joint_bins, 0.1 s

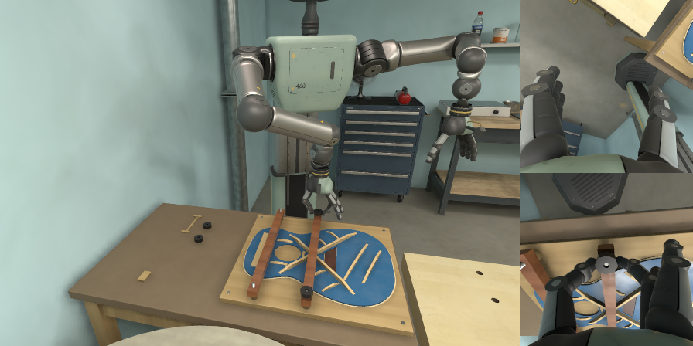R joints 75 10 -116 115 -70 -26 127, 297 -24 73, 0 0 -100, 41 91 0, 25, tips 0 -22 144, 23 86 142, 0 21 146, -23 79 145. L joints 134 81 -137 127 -84 3 -137, 371 415 276, -1 1 -100, 0 -100 -1, 126, tips 0 76 145, 23 -74 147, 0 -74 147, -23 -74 147. Torso joints 929. Base. Camera 1226 -391 670, -90 15 -41, 17 98 -3

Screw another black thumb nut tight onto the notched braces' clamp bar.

128 128 128 128 128 128 128 21 128 123 132 128 128 128 128 136 136 128 128 128 128 128 128 128 128 128 128 255 128 128 128 128 128 128 128 128 128 128 128 128 128 128 128 128
